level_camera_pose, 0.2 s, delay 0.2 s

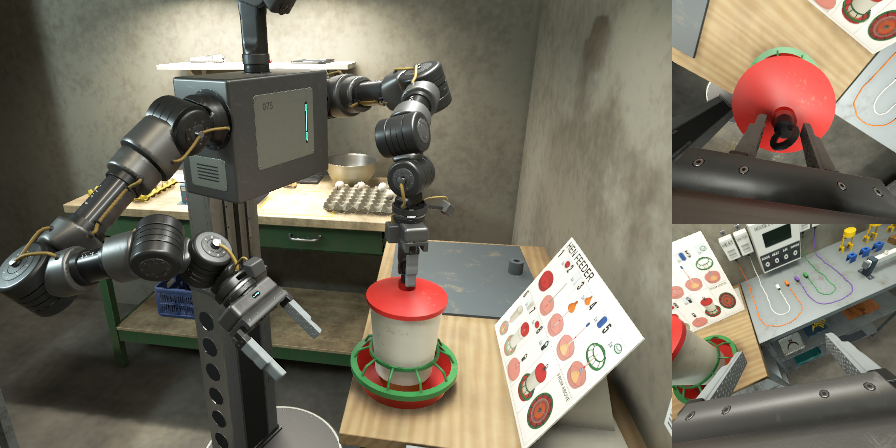R -70 466 651, 71 62 -33, -42 0 -91, 110. L 139 453 886, 0 100 0, 13 0 -99, 48. Base. Camera 713, 0 36 93, 100 1 0
R482616413571562467458500409110 L535613472500600500513500401048 B500500500

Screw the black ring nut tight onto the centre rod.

L535613472499600500590501457048
